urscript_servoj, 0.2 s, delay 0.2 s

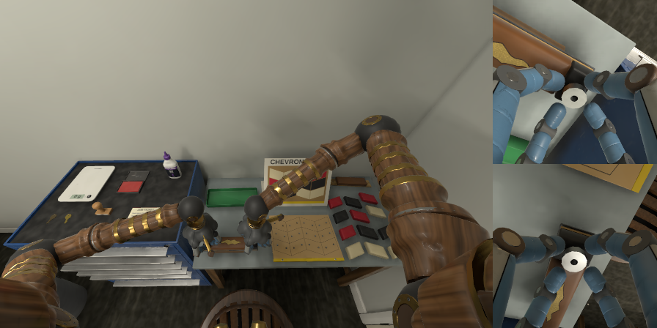R joints 25 88 -127 131 62 -64 -38, 393 -52 95, -1 0 -100, -87 48 1, 38, tips 0 -29 179, 29 0 179, 0 29 179, -29 0 179. L joints 64 57 -117 135 48 -97 60, 402 158 95, 0 0 -100, -96 29 0, 38, tips 0 29 178, 29 0 179, 0 -29 179, -29 0 179. Torso joints 441. Base. Camera 116 -3 885, 68 -4 -73, -6 -100 0
servoj([0.4427, 1.5314, -2.2235, 2.2829, 1.0798, -1.1206, -0.6687]) # right
rq_move(205) # right
set_thumb([0.000, -0.029, 0.179]) # right
set_index([0.029, 0.000, 0.179]) # right
set_middle([0.000, 0.029, 0.179]) # right
set_ring([-0.029, 0.000, 0.179]) # right
servoj([1.1147, 0.9930, -2.0449, 2.3561, 0.8455, -1.6900, 1.0443]) # left
rq_move(205) # left
set_thumb([0.000, 0.029, 0.178]) # left
set_index([0.029, 0.000, 0.179]) # left
set_middle([0.000, -0.029, 0.179]) # left
set_ring([-0.029, 0.000, 0.179]) # left
set_torso([0.441])
set_base([0.000, 0.000, 0.0000])

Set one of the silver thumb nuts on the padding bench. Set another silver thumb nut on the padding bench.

servoj([0.5536, 1.3699, -2.1302, 2.2833, 1.0368, -1.3041, 0.0564]) # right
rq_move(204) # right
set_thumb([0.000, -0.030, 0.179]) # right
set_ring([-0.030, 0.000, 0.179]) # right
servoj([0.9917, 1.2063, -2.1116, 2.3556, 0.9337, -1.4748, 0.3254]) # left
set_thumb([0.000, 0.030, 0.179]) # left
set_base([0.000, 0.000, -0.0001])
